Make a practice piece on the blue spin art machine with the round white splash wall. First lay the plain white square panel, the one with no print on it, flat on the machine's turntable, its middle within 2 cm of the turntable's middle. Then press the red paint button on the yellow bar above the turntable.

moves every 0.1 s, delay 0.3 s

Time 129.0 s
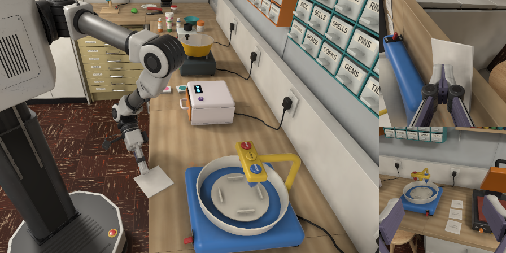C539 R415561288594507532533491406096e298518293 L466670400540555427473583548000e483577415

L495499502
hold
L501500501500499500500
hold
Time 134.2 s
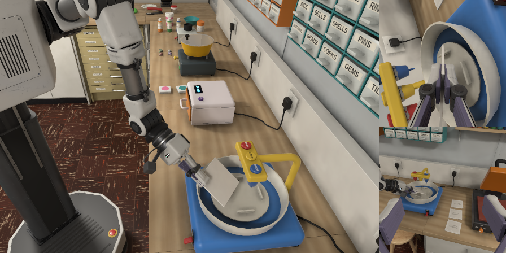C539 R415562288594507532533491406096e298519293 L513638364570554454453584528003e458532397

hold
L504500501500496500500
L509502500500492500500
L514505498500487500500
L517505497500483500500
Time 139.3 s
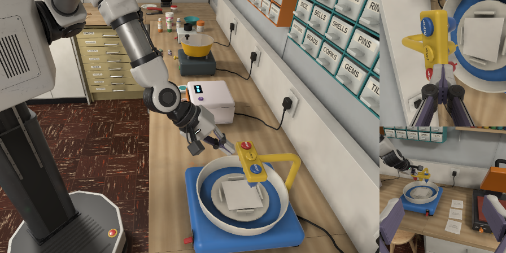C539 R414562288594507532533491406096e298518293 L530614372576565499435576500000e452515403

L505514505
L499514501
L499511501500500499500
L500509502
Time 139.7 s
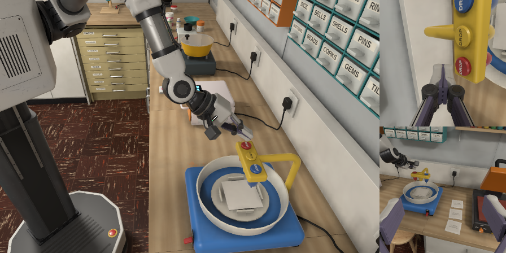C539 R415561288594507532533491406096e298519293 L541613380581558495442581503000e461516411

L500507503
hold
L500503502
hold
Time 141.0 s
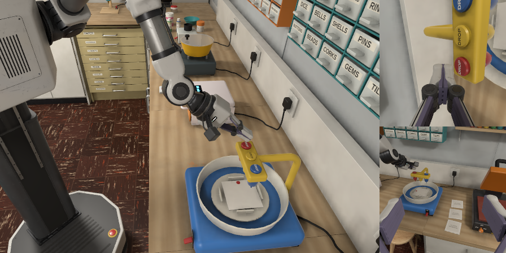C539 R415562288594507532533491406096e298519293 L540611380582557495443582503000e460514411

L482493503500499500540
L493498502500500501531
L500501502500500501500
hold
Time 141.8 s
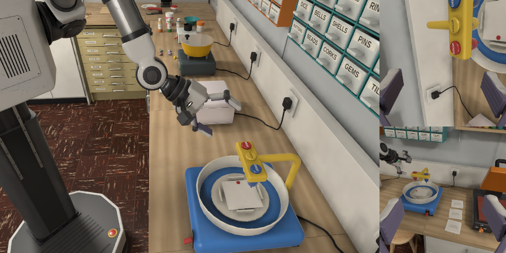C539 R415562288594507532533491406096e298518293 L526603381582558495443582503096e446505408

hold
hold
hold
hold
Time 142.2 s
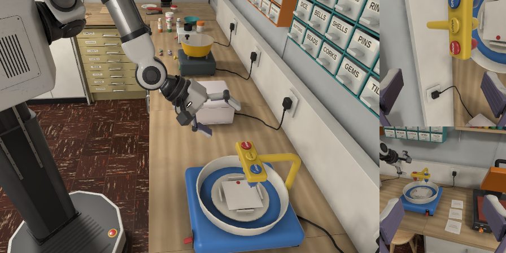C539 R414561288594507532533491406096e298519293 L526603381582557496443582503096e445505407

hold
hold
hold
hold
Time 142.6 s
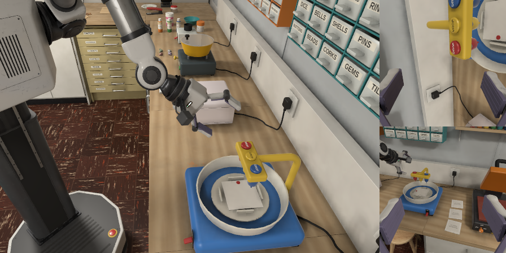C539 R415562288594507532533491406096e298519293 L526603381582557495443582503096e445505408

hold
hold
hold
hold
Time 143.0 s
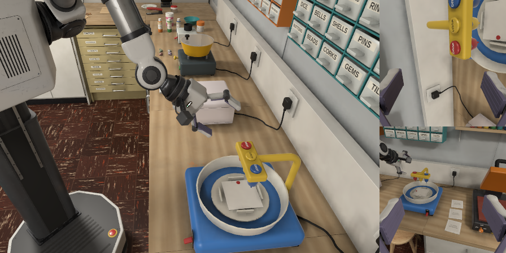C539 R415562288594507532533491406096e298519293 L526603381582557496443582503096e445505407

done
